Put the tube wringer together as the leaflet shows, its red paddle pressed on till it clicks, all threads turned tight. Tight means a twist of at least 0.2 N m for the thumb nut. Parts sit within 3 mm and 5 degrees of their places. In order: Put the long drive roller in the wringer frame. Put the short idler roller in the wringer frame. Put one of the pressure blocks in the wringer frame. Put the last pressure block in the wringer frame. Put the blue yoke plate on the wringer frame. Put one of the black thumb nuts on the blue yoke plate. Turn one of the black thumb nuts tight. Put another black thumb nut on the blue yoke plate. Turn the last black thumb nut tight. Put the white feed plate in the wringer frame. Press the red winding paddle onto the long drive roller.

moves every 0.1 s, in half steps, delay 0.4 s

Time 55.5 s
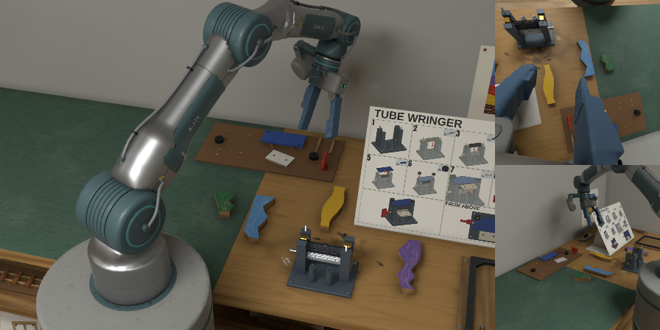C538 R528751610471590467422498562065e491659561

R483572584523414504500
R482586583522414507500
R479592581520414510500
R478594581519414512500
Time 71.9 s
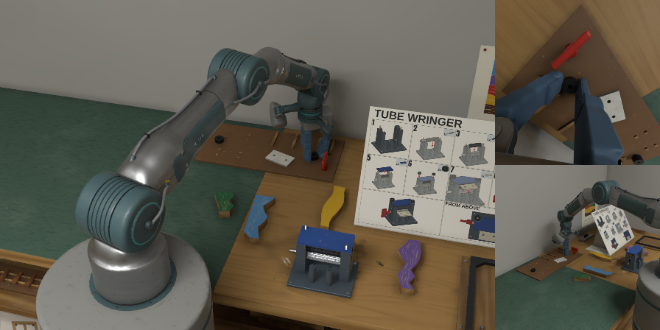C538 R536806649500600500404500473026e490694580

R500448485500496500500
R501464467500492500500
R506474437500484500500
R507474410499478502500
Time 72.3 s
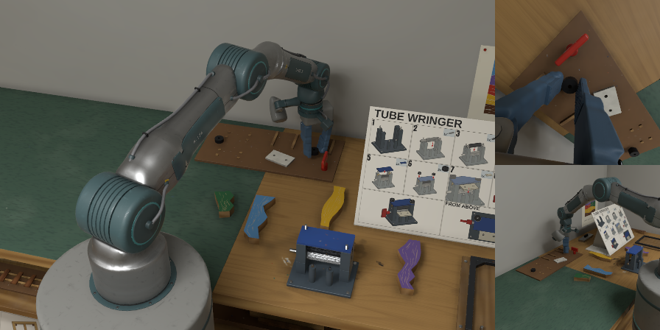C538 R536800649500600501404500473026e490689579

R508474388499472502500
R508474380497470501500
R509472378498468499500
R509472378498468499500
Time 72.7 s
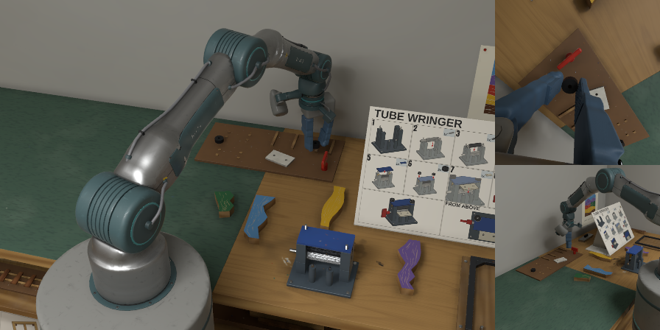C538 R537792643500600501405500468026e490678574

R511472377497468501500
R510472377497468500500
R508472378497468500500
R508472378497468500500
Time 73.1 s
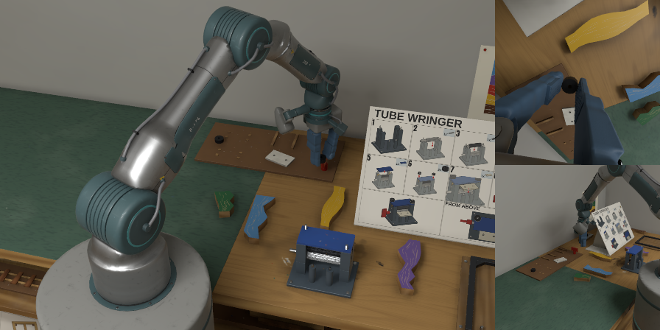C538 R539787619500600501415501448026e491660562

R509474377497468500500
R510474377498470501500
R509472377498470501500
R510472377497468499500
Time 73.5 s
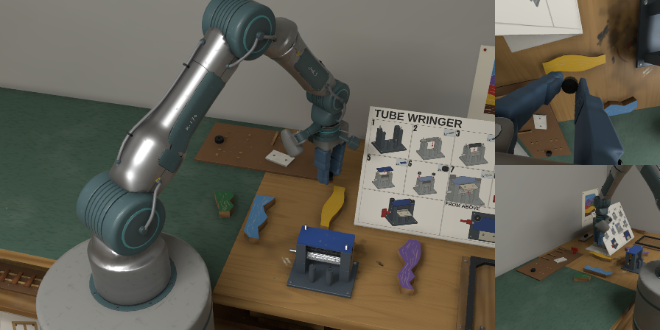C538 R541781593500600501429501430026e492647548

R508472378497468499500
R508472383497470499500
R508474393498472501500
R509480406498476501500
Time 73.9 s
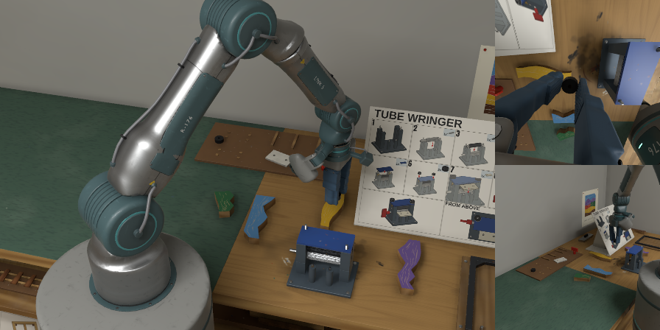C538 R543776567500600502447501415026e492638533

R506490429497482499500
R504502449498486499500
R503512472
R499518488
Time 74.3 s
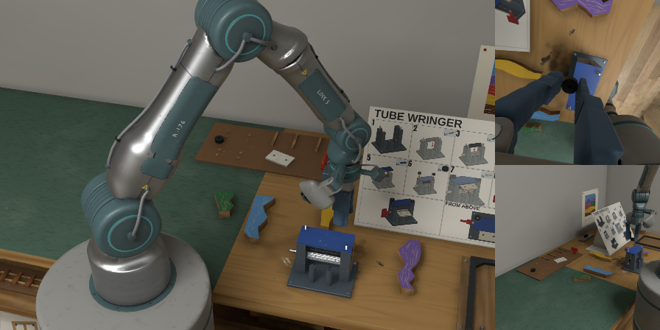C538 R545771543500600501467501406026e490632519

R497512497
hold
R498496499500498500500
hold
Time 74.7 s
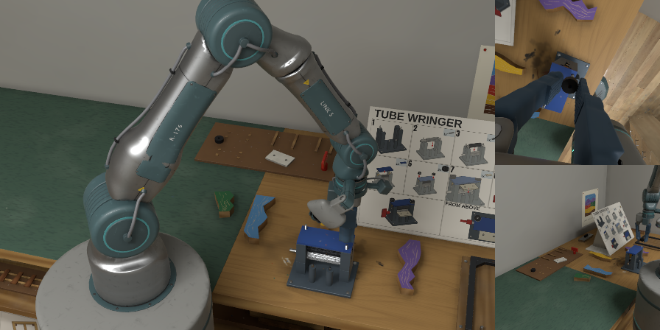C538 R546771532500600501477501403026e491631514

hold
R498498500
hold
hold
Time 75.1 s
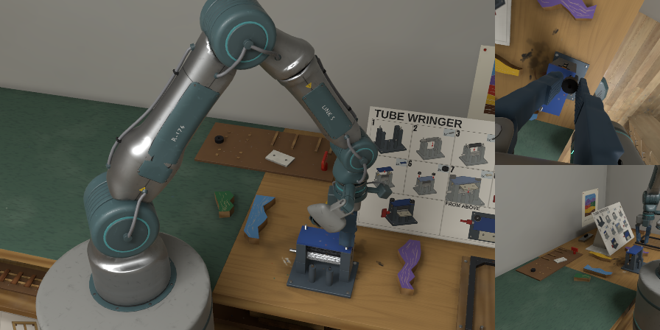C538 R546773531500600500477500403026e492631514

R497498503
hold
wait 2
R498508498
R498518498
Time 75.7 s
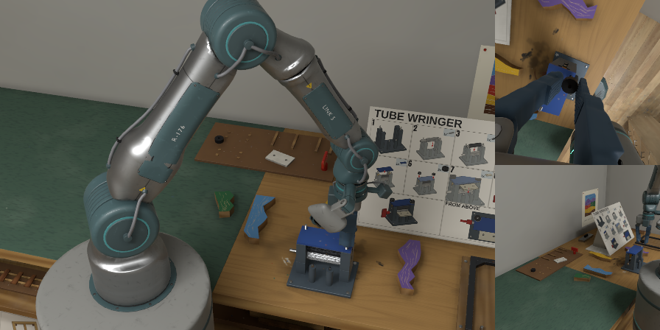C538 R546773532500600500478500403026e492632514

R498522498
R496518501
R496516501
R496512501
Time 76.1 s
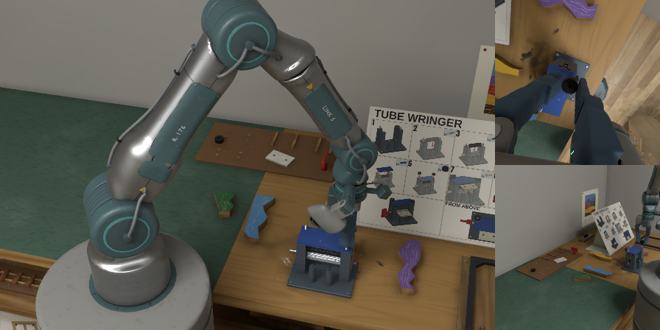C538 R546775532500600500478500403026e493632515

R498506498
hold
R498500500
hold
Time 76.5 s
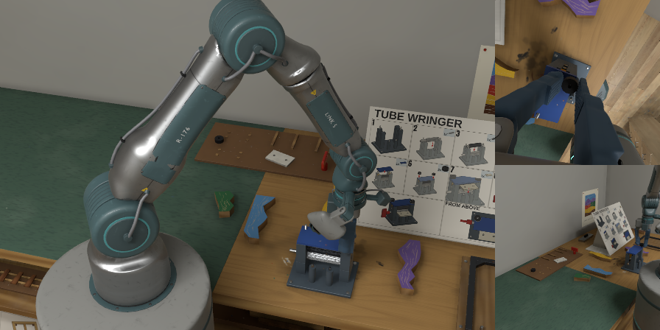C538 R546779532500600500478500403025e496634516

R496500501502508500500
R493500504502548500500
R489498505500590500500
R488498509500612500500
R490498511502614499500
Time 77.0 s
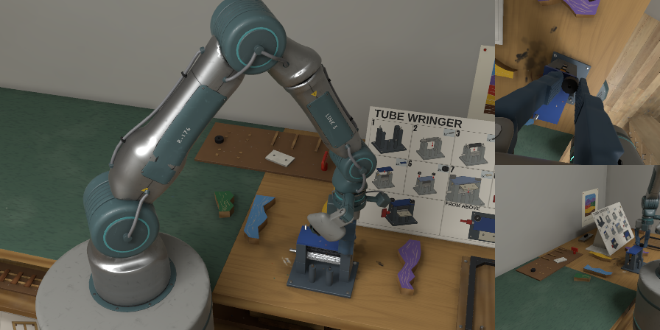C538 R546779532500600500478500403026e496635516

R491498511503614500500
R494498513502614501500
R497498512502614501500
R498498512502614500500
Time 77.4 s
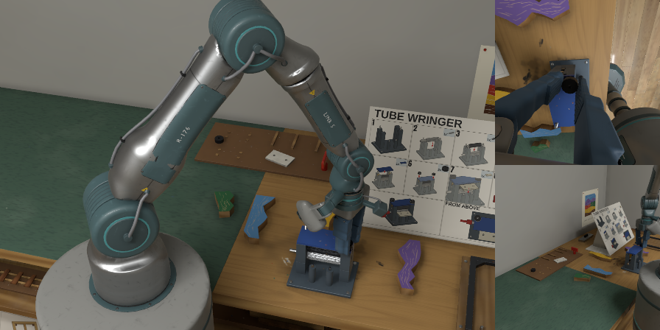C538 R545779533500600500431500428025e496635516

R500498512500614500500
R502498510500614500500
R504498509502616499500
R506498508502616499500
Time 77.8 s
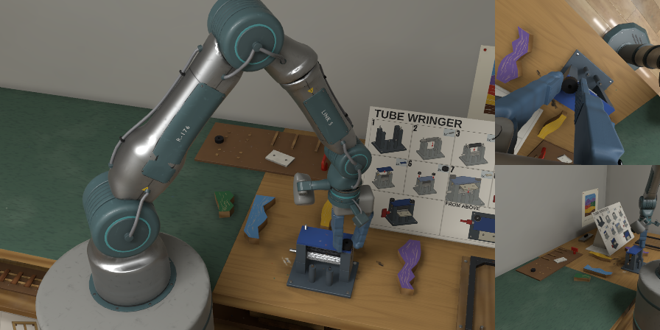C538 R544779535500600500400500503025e495635518

R507498504500616500500
R508498502500616500500
R508498500501618498500
R508498497498620498500
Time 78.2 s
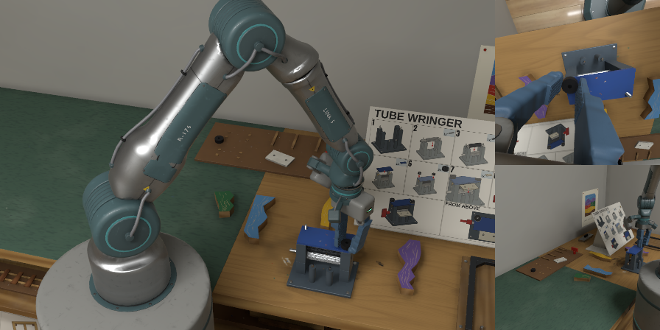C538 R545779537499600501435499576026e496635519

R507498495498620500500
R505498492498620501500
R503498491498620501500
R501498490497620500500
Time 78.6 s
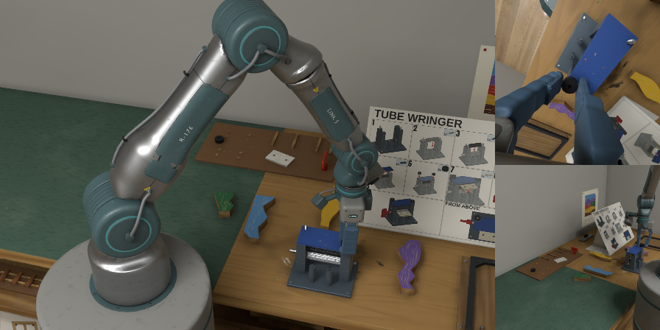C538 R548780538500600501515499599026e497636519

R498498487497620501500
R496498488499620502500
R493498489500620502500
R491498489498620502500
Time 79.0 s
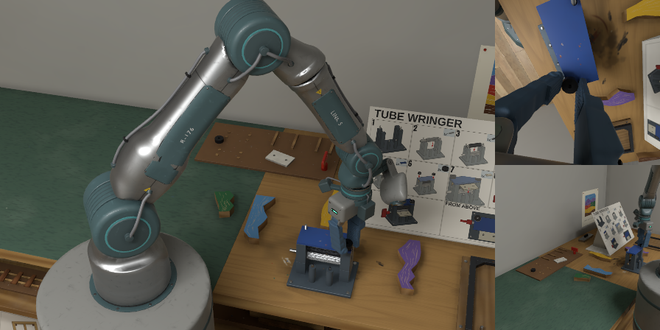C538 R550780537500600501579499561026e498637518

R489498491499618503500
R489498493499610503500
R492498497501570501500
R494498501502528501500
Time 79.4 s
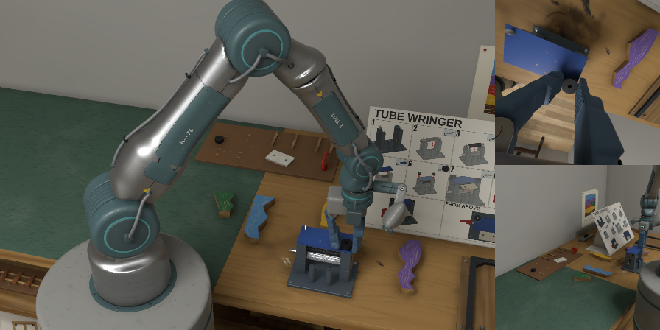C538 R550780534501600501595500468026e498636517

hold
hold
R497498501502498501510
R497498501502498501507
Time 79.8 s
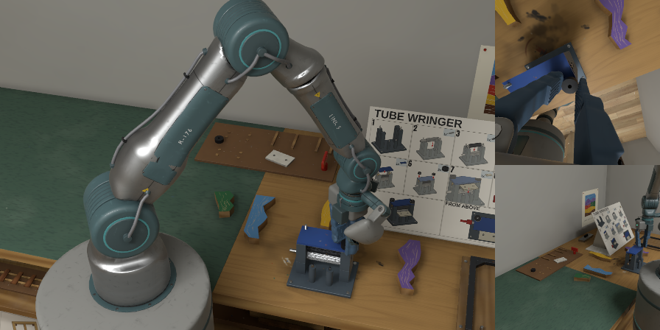C538 R549780532501600500549500413026e497636516

hold
hold
R498498504500492500500
R503498504500452500500
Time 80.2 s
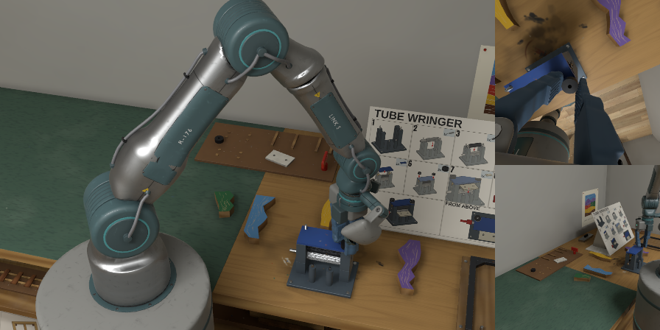C538 R549780532500600500547500412026e497636516

R508498507500408500500
R507498510501384498500
R505496512501380499500
R501496513502382499500
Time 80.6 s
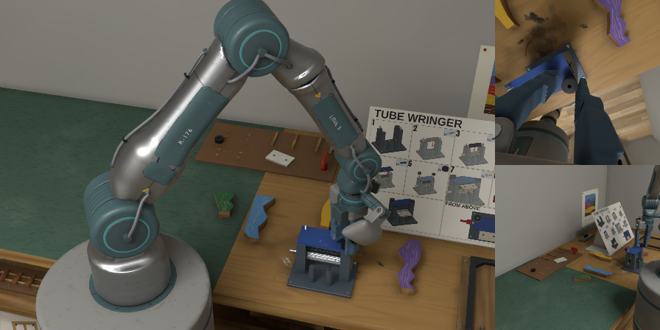C538 R549780532500600501548501413033e498636516

R498498513500382500500
R495498514500380500500
R492496513502380498500
R490496511503380499500
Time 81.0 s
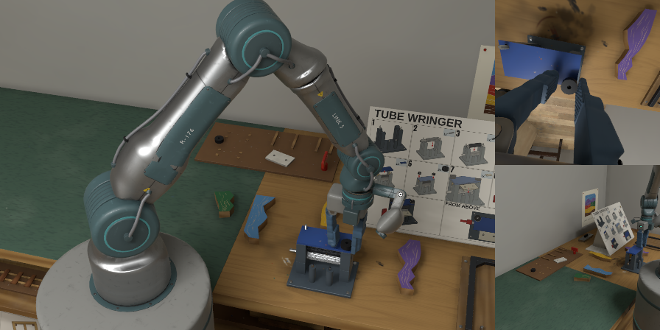C538 R550780534500600501595500469033e498637517

R487498509501382498500
R484498507500382500500
R482498505500382500500
R481496501502382499500
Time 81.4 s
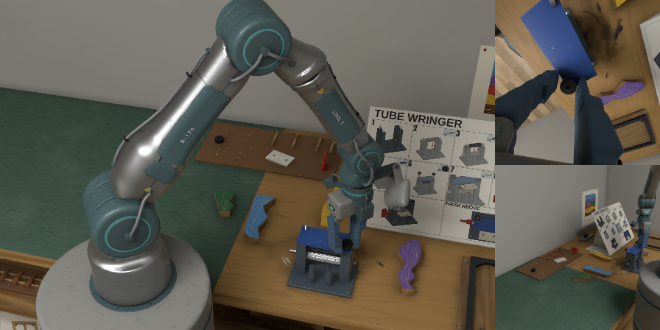C538 R550780537500600501585500553033e498637518

R484496498502384500500
R484496495500386500500
R486498492500386500500
R488498489500386500500
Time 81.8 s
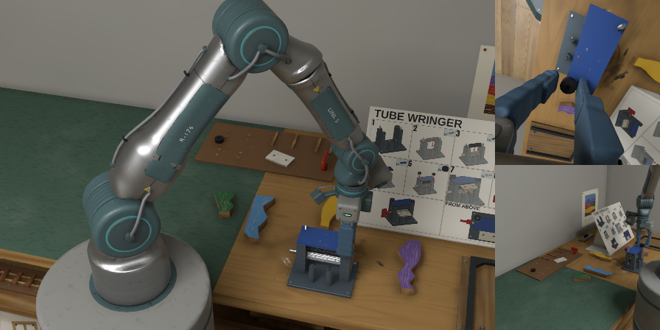C538 R548780539500600500515500599033e497636520

R490498487500386500500
R492498486500386500500
R493498486500386500500
R497498486500388500500
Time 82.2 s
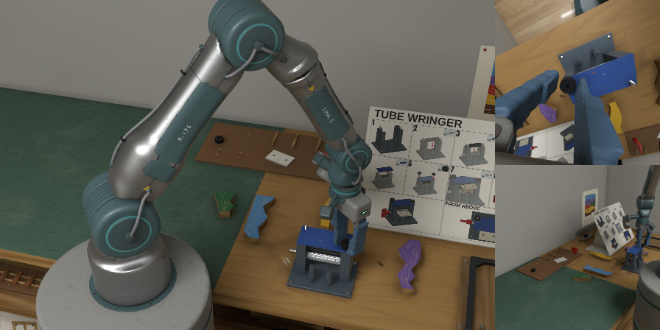C538 R545780538500600501436500577033e495635519

R499498486500388500500
R504498487500388500500
R505498487500388500500
R508496488500388500500
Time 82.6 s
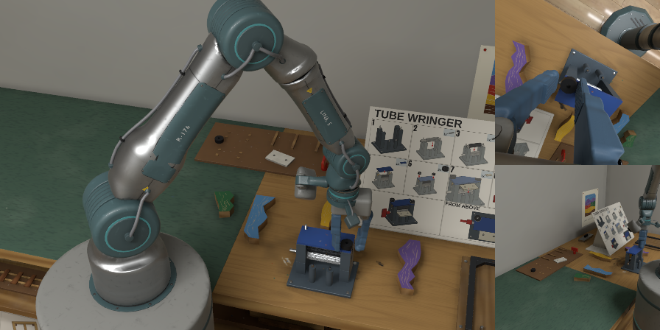C538 R543780535500600501400500505033e495634518

R508496491499394499500
R505498497499432498500
R500498500500474500481
R498498501500496500500
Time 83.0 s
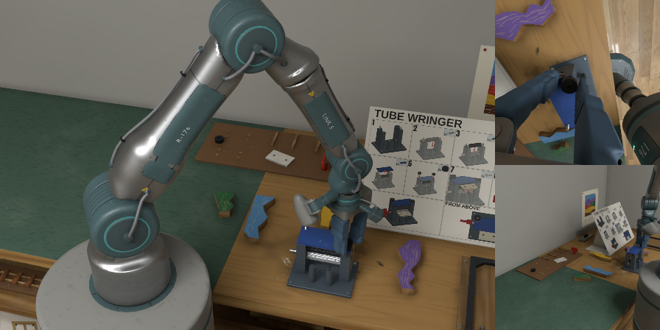C538 R544780532500600501428501430033e496635516

hold
hold
R498496501502508499500
R494496502502546499500
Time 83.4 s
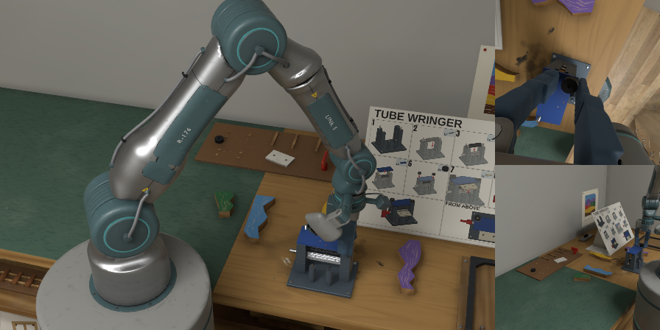C538 R546780532500600501472501404030e496635516

R491498505499588498500
R491498508499610498500
R491496511500614500500
R492496512501614501500
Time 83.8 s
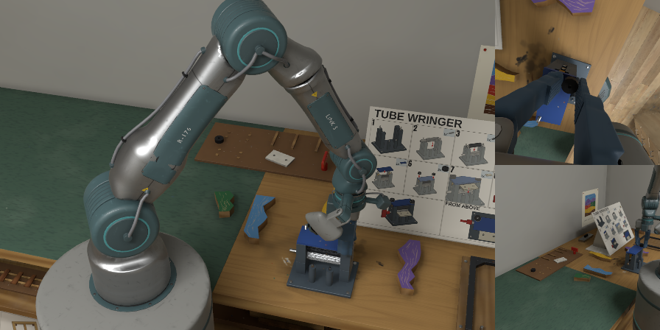C538 R546780532499600500471500404026e497635516

R495496511503612499500
R498496512503612499500
R498496512500614500500
R501496510500614500500
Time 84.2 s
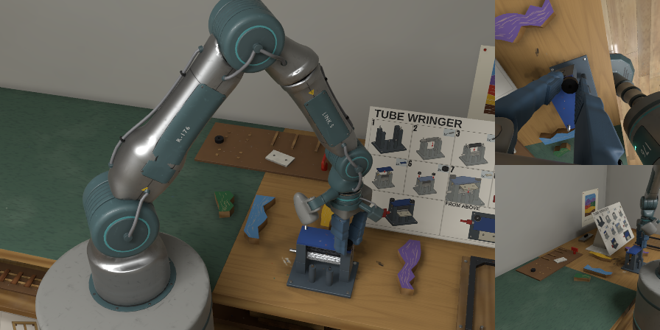C538 R544780533500600500415500448025e496635517

R503496510502614499500
R505496509502614499500
R505496506500614500500
R508496503500616500500
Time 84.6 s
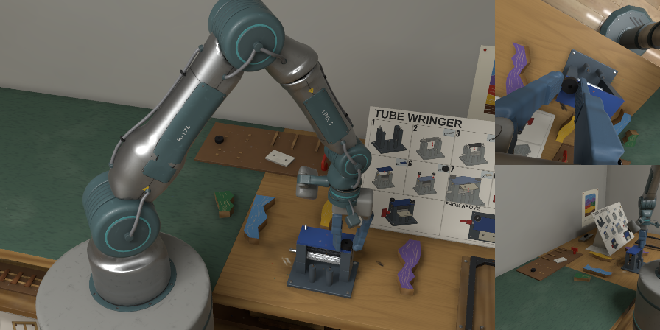C538 R544780536500600500404500527025e496635518

R508496502498616499500
R509496498498616500500
R508496496498618498500
R507496495498618498500
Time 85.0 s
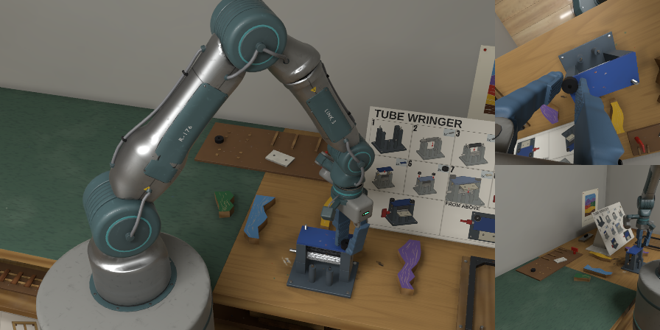C538 R546780538499600501455499589025e496636519

R505496491498618501500
R503496491498618501500
R501496490499620501500
R497496489497620501500
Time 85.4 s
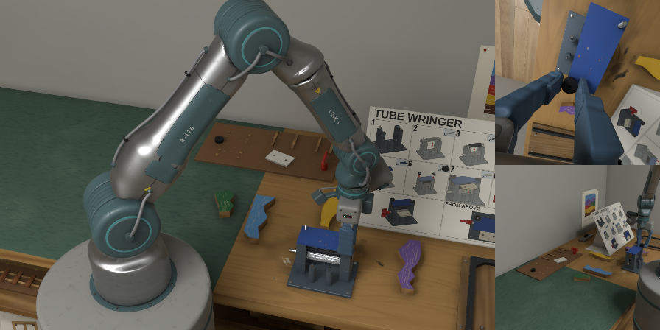C538 R549780538500600501538499592026e497637519

R496496488497618501500
R493496489500618502500
R491496491500618502500
R489496491499618503500
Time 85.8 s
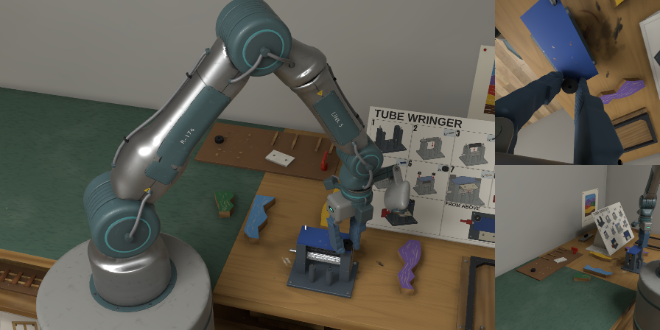C538 R550780536500600502595499531026e498637518

R489496493499610503500
R492496497500570503500
R494496501502528501500
hold
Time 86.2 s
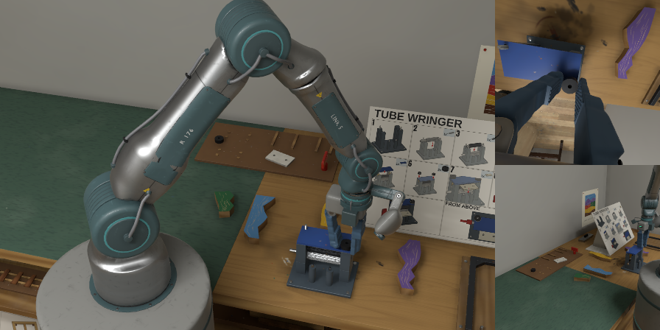C538 R550780533501600501585500448025e498636516

R499496502502500501500
hold
hold
R499496502502498501510
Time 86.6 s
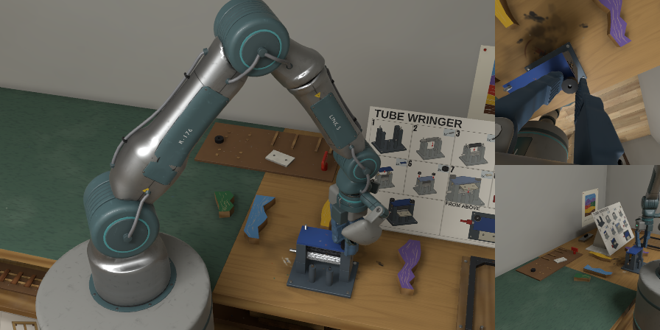C538 R548780532500600500547500412025e498636516

R499496502502498501507
hold
hold
R496498503500492500500
R501498503500452500500
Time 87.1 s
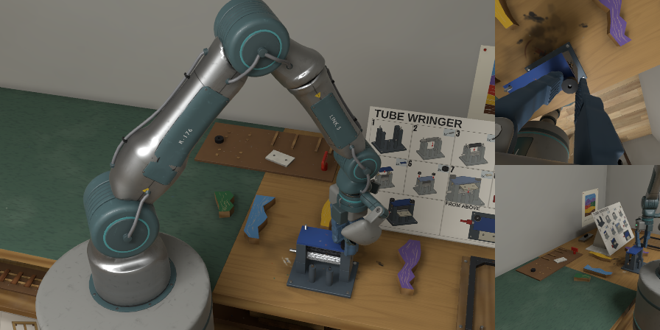C538 R549780532500600500547500412027e498636516

R506498506501408498500
R507496510503384500500
R505496512500380500500
R503498512500380500500
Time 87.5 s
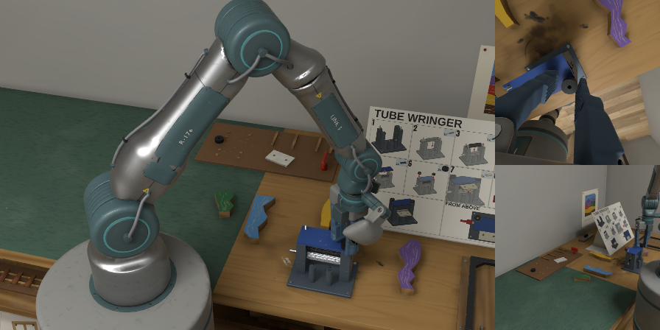C538 R549780532500600500552500414033e498636516

R498498515502382499500
R495496514502382500500
R492496513502380498500
R488498510501380498500
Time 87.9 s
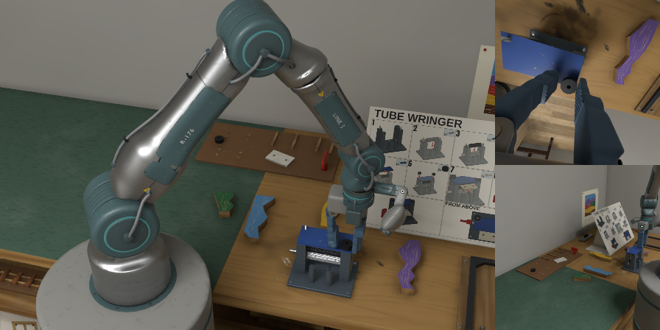C538 R551780534500600500598500480033e498637517

R486498510501382498500
R484496507500382500500
R483496504500382500500
R483498500502382499500
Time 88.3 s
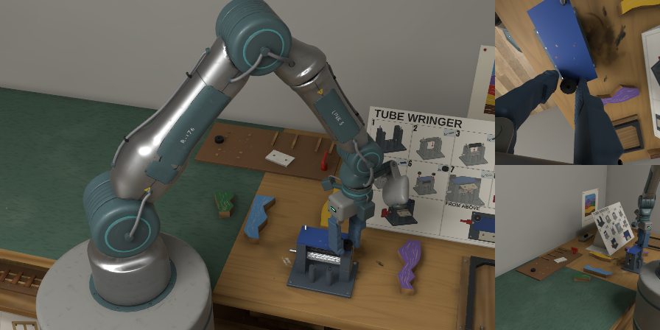C538 R550780537500600501579500562033e498637518

R484498498502384500500
R484498495500386500500
R483498493500386500500
R487496491500386500500
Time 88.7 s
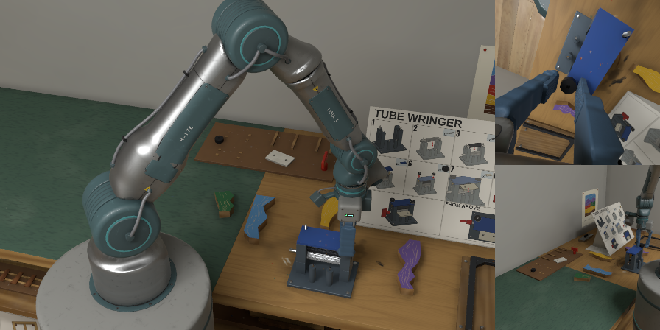C538 R547780539500600500504500600033e497636520

R490496487500386500500
R492498486500386500500
R493498486500386500500
R497498486500388500500
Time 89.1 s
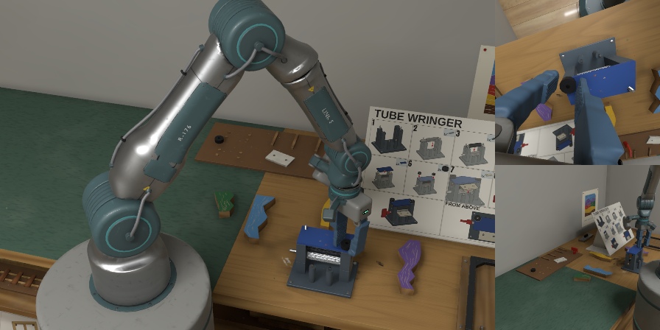C538 R544780538500600501428500570033e496635519

R499498484500388500500
R503498484500388500500
R505498487500388500500
R508498491498388499500
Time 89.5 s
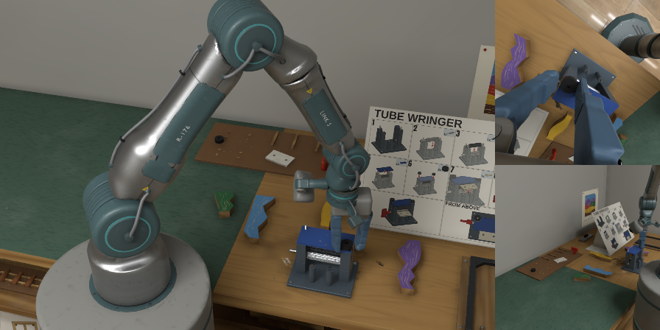C538 R543780535500600501400500494033e495634518

R510498493499394499500
R505496497500432500500
R500496500500474500481
hold
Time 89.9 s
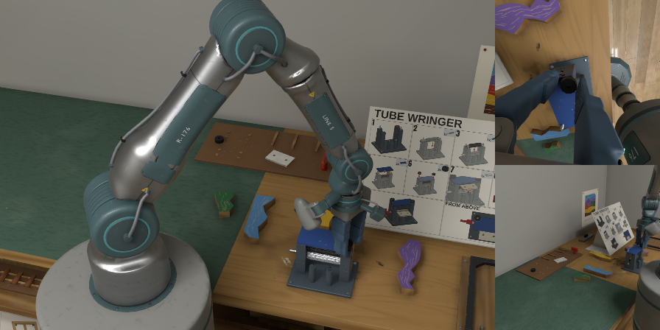C538 R545780532500600501436501423033e496635516

hold
hold
R498498499500508500500
R494498502500546500500
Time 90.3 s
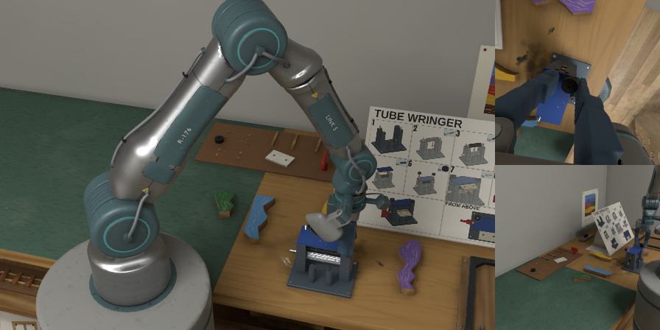C538 R546780532500600501472501404031e497635516

R489498505500588500500
R489498509500610500500
R490498510502612499500
R492498512501612499500
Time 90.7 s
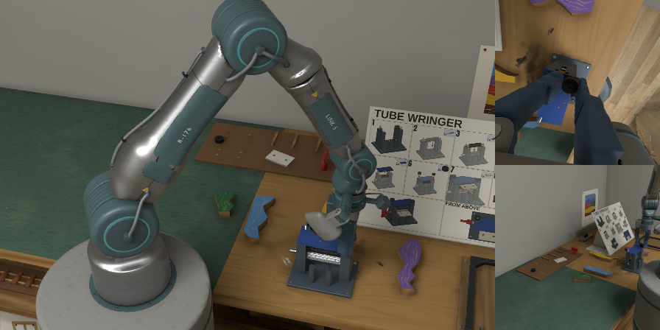C538 R546780532500600500467500406025e497635516

R495498511502612501500
R496498511502614501500
R498498512502614500500
R501498512500614500500
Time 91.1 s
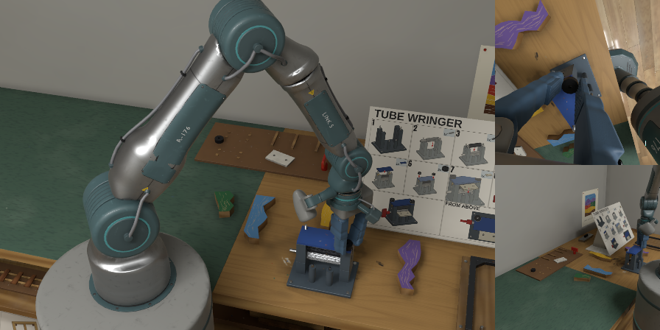C538 R544780534500600500410500457025e496635517

R503498510500614500500
R505498509502614499500
R506498508502614499500
R508498503501614498500
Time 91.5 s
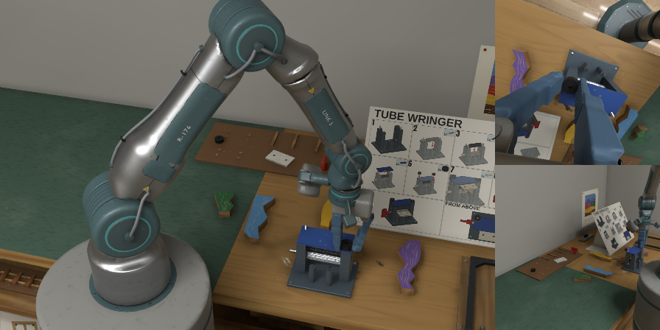C538 R544780536500600500404500527025e496635518

R508498502498616499500
R508498500498618499500
R508498498500618500500
R507498495500618498500
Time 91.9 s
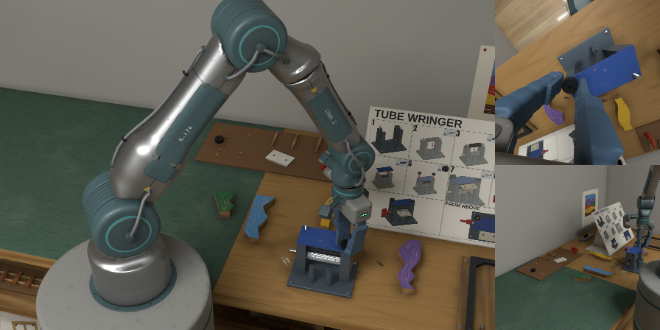C538 R546780538499600501465499594025e496636519

R506498493497618499500
R503498491497618499500
R504498487499618501500
R501498487499618502500
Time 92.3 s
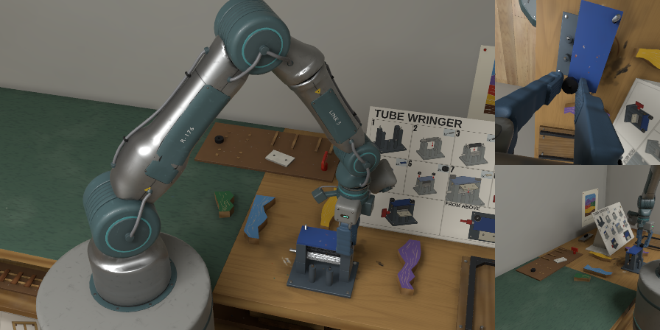C538 R549780537499600501548499588025e498637519

R498498487497618501500
R495498487498618502500
R493498487498620502500
R490498489499618503500
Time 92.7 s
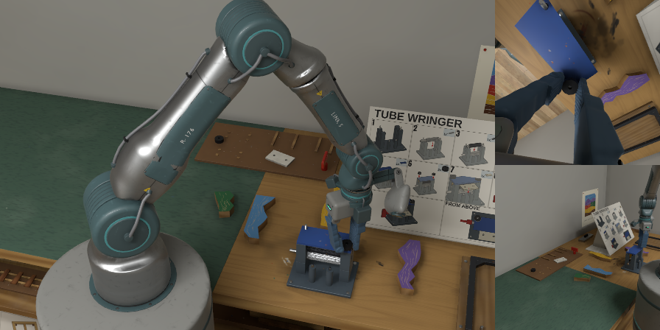C538 R550780536500600502598500521024e498637518

R488498491499610503500
R489498494500570503500
hold
R494498499501504503500
